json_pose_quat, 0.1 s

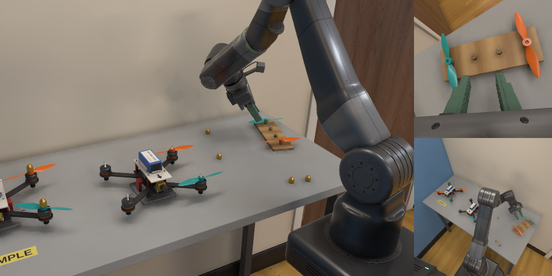R 573 -107 83, -13 -55 -82, -87 46 -17, 34. Camera -379 734 624, 74 -51 -45, -56 -83 3
{"arm": {"position": [0.573, -0.107, 0.083], "rotation": [0.203, 0.471, -0.830, 0.218], "gripper": 0.034}}

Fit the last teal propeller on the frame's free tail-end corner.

{"arm": {"position": [0.602, -0.156, 0.074], "rotation": [0.296, 0.564, -0.719, 0.279]}}
